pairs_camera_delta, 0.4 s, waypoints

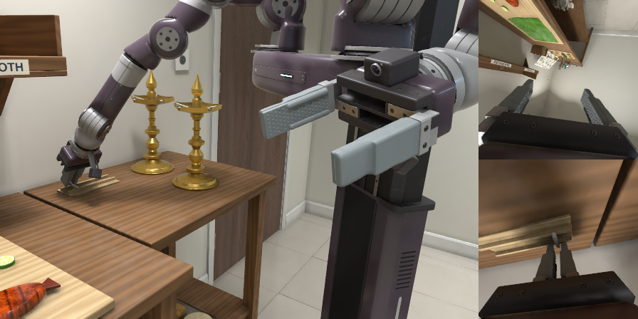R -472 54 1065, -53 65 54, -58 19 -79, 13. L 57 -17 326, -87 37 -32, 46 39 -80, 94. Base. Camera 403, 5 -96 -28

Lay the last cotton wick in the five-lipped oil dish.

R: position x=+1 y=+3 z=+0 rotation rx=-0.2 ry=+0.0 rz=-0.2 grip=-13 | L: position x=+0 y=+0 z=+0 | base forward=+0 left=+0 turn_left=+0.0
